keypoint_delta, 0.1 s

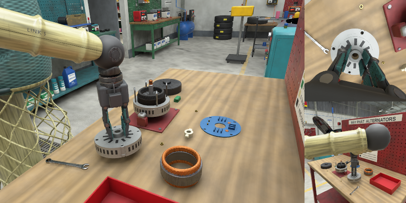R -121 344 551, 0 100 -1, 94 1 33, 34. Camera 424, -2 42 91, 100 4 0

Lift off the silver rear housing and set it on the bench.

R499518499515499504486499494
